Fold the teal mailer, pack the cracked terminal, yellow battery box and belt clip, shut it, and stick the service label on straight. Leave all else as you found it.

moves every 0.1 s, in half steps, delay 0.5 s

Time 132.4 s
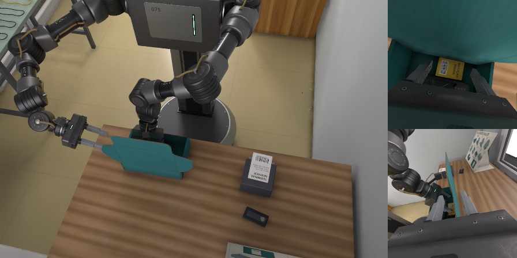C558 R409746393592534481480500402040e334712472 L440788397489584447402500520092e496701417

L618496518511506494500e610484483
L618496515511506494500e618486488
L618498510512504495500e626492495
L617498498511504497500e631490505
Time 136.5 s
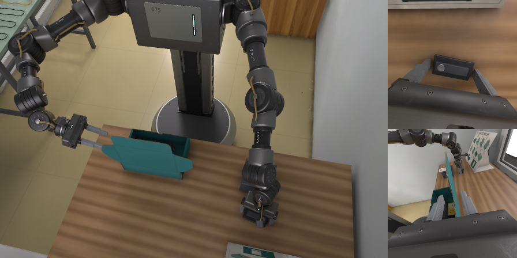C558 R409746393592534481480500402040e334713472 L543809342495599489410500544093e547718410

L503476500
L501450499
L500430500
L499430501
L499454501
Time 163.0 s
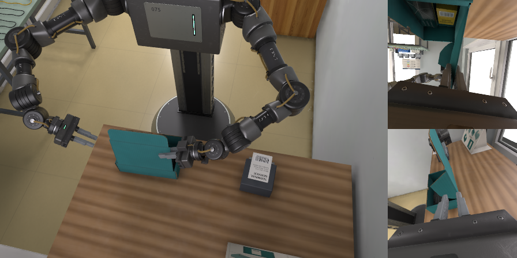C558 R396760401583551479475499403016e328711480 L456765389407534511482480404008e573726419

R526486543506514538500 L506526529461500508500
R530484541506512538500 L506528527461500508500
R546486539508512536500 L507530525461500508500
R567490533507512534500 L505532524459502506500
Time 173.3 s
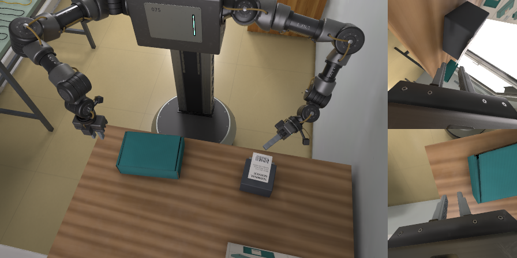C558 R392775413500600500599500485024e354681454 L556791406421533449488409459030e627714475

R614514517500498500500 L491502462
R614514520e576508458 L493500469
R611514520500498500500e583508459 L490498475
R609516520e586514462 L493498483
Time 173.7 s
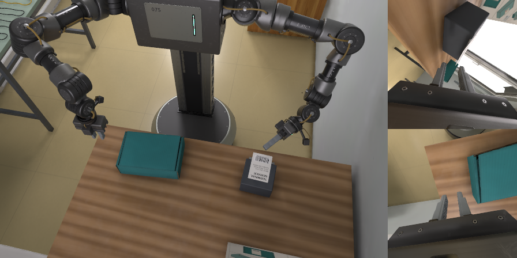C558 R394775414500600500599500484024e355682454 L556791405421534449488409459030e627715475

R606522517500498500500e585518466 L498500493500500500470
R577538513
R546550509499498499500
R517548505
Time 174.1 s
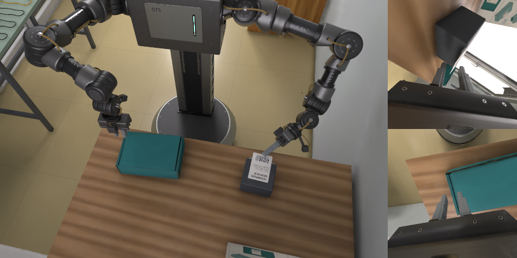C558 R417778417499600500599501486024e369684445 L554791397421533448488409459030e625717471

R503536500 L497504500
R500528497
R501528496
hold
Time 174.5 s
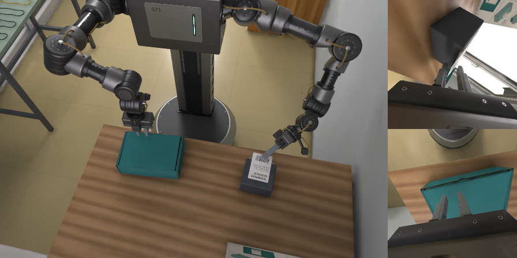C558 R436782420499600500599501487024e385687438 L553791395421533448488409459016e625718470

R500512494
hold
hold
hold
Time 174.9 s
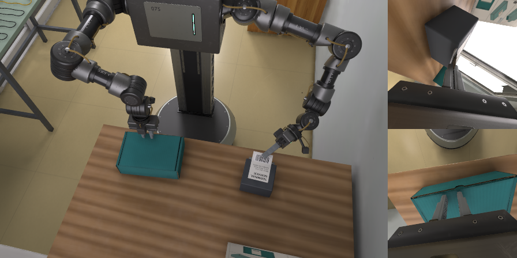C558 R438790421500600500599500487024e387693437 L553788395421531447489408462001e625718470

R500498497 L499506507
R498484496 L499490513
R487456494 L501468520
R470434494 L504446528
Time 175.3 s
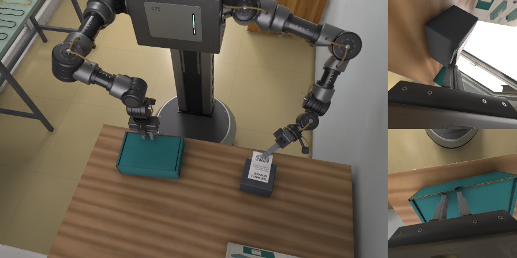C558 R438791421500600499599500487024e387695437 L553788395421531447489408463001e625718470

R436440493500500500500 L507432525
R409464485 L504432522
R390482476e420476535 L504436520
R388486475 L504438517
R388482477 L504458514
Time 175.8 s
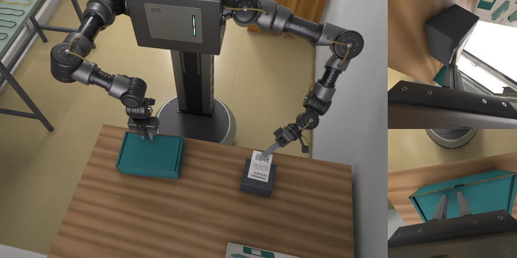C558 R438788420500600500599500487024e386692437 L553787396421533448489409460000e626715472

R389480480
R390482479
R396484478
R431490486
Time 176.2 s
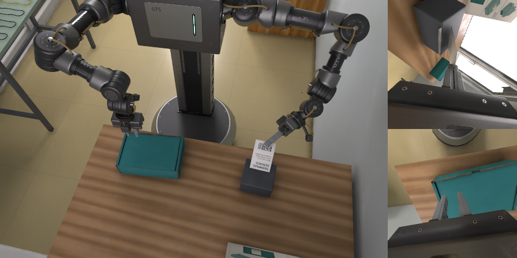C558 R422780417500600500599500488024e373685443 L555774401421533448488409459000e629706481

R473494494
hold
hold
hold
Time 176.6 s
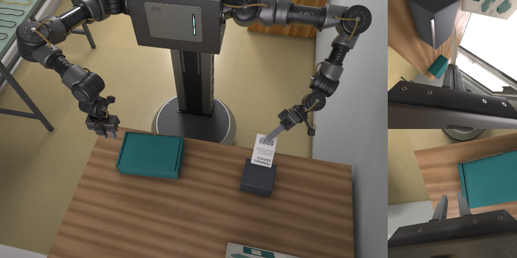C558 R401776413500600500599500487024e359682451 L555768403421533448488409459000e630703484

hold
L453498504500498500500
L408496506
L379496509500496500500
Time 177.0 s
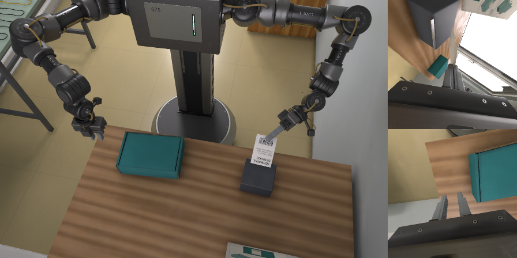C558 R392774412500600500599500488024e355682454 L555768403421533448488409459000e630703484

L379494509
L377494510500494500500e478544437
L379494509e466550424
L379494509500496500500e459554417
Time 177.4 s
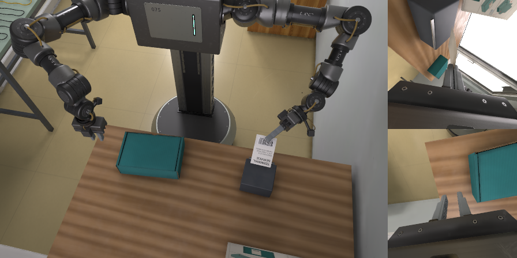C558 R392774411500600500599500487024e355682454 L553768403421533448489409459000e630704483

L382498509500496500500e450560415
L380496510500494500500
L380498510500494500500
L379496509
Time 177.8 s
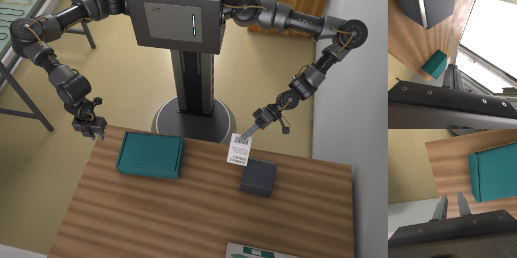C558 R392775411500600500599500487024e355682454 L529767405423533446490409459000e627711473

L379498509500496500500
L379498509500494500500e388578421
L379500512
L380500510500496500500
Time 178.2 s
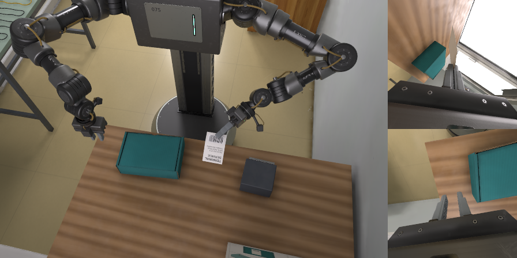C558 R392775411500600500599500487024e355682454 L505767406425533443491409459000e617723457

L379500509500494500500
L380500510500494500500e360580476
L380502510500496500500e358574487
L387508509500496500500e366568503
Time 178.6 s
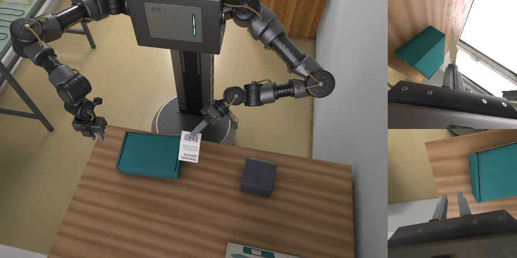C558 R392775411500600500599500487024e355682454 L482766408426533441492409458000e598738440

L400516509500496500500e380562516
L437534510e421550525
L474548508e465538530
L496552507e493530529
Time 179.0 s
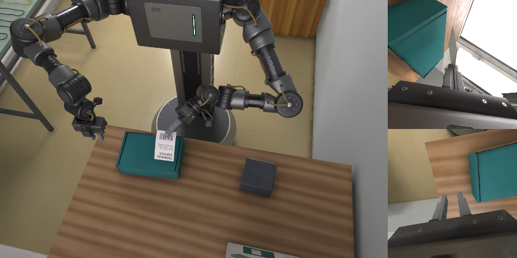C558 R392775411500600500599500487024e355682454 L458766410428533439494409458000e572754432

L502542510e500524524
L502536513e500522524
L502532513e500518521
L502530513e500514518
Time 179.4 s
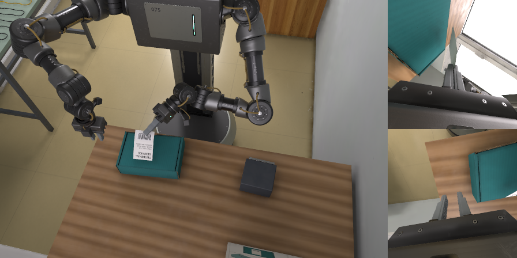C558 R392775411500600500599500487024e355682454 L438771412430534437494410458000e549767435

L503528508e501512514
R500500500 L503528506e501512514
L502528504e501510511
L502518504e500506508
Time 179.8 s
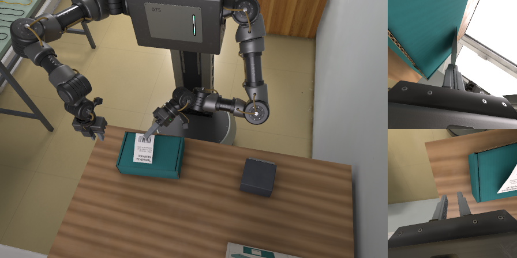C558 R392775411500600500599500487024e355682454 L438779414430534437494409458000e549771439

L500508503500500500514e499502504
L500500500e497500500
Le497500500
L500496500
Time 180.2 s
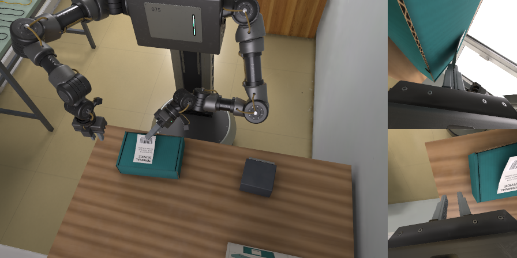C558 R392775411500600500599500487024e355682454 L438784416430533437494409458000e550773442

L500494503
L502492518
L505490534
L505488542
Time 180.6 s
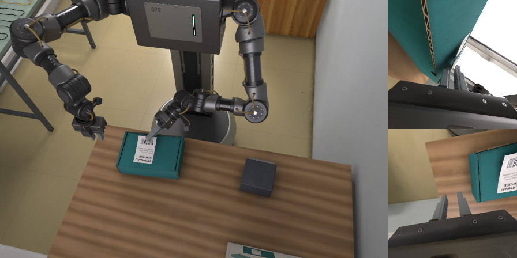C558 R392775411500600500599500487024e355682454 L438787416430534437494409458014e550774443

L505486542
L504492528e483520525
L502498513e491508510
L500500500
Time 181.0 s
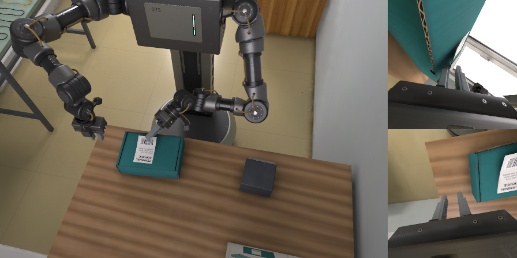C558 R392775411500600500599500487024e355682454 L438786417430534437494409458014e549775443

hold
hold
R542506484 L505512521500500500486
R585512466e574506451 L509526538
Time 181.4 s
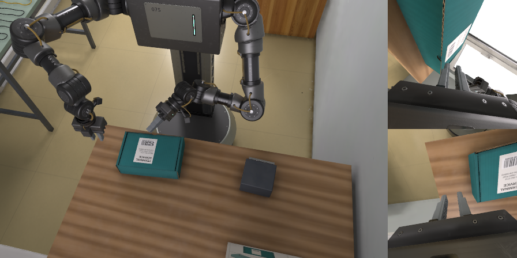C558 R392775411500600500599500487024e355682454 L439783425430534437494410458014e547780449

R614516455 L511542542
R616514452 L510548525
R614516455 L503556508
R608516455 L500554494e512496495
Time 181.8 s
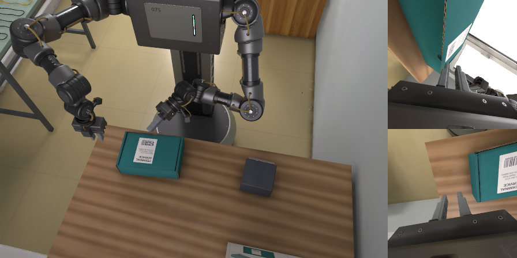C558 R392775411500600500599500487024e355682454 L439784425430534437494409458014e547780449

R604522456 L499540483
R596526460 L499518477
R567540474 L499504483500500500500
R533550487 L498500493
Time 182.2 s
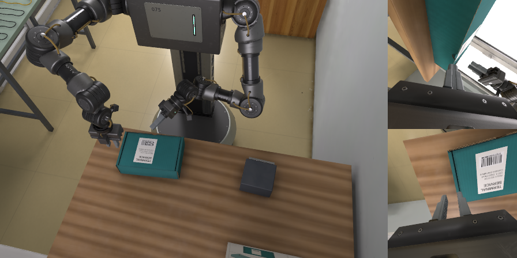C558 R410777404499600500599501487024e371684444 L441790431430534437494410458000e548784457

R506550497
R499536501
R501520517
R505508537
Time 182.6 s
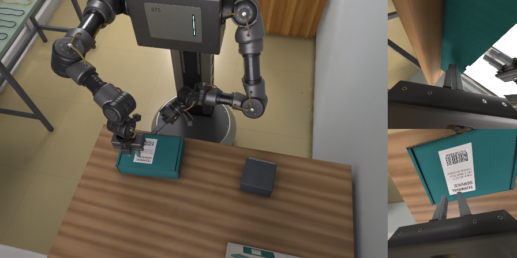C558 R431781395500600501599501487024e392689436 L441798429430533437495409458000e550783455

R507508552
R506510556e475496504
R504510555
R504510555
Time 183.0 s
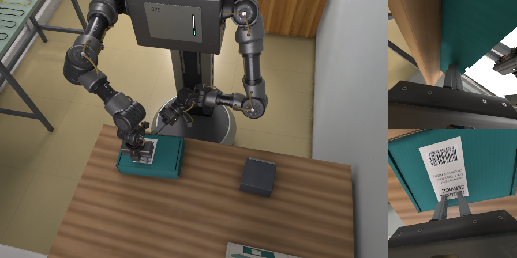C558 R435790394500600500599500487024e397696435 L441798428430533437494409458000e550782454

R506510554
R506508554
R506508556
R504508552
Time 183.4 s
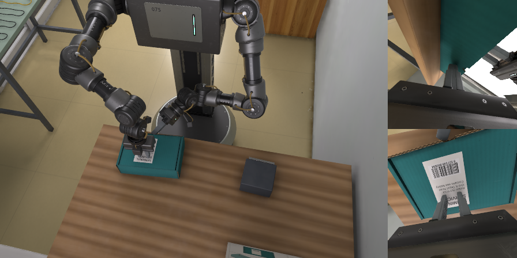C558 R436790401500600499599500487024e393695435 L441798428430533437494409458000e550782454

R502508534
hold
hold
hold
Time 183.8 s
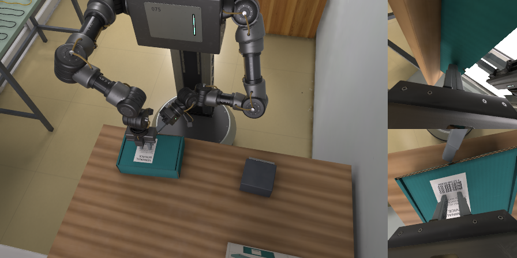C558 R437791410500600498599500487024e389695436 L441798428430533437494409458000e550782454

R499480504
R493454505503500500540 L500500500500500500540
R468434503500500500540 L511490515500500500540
R437438507500500500540 L528480528501502501540
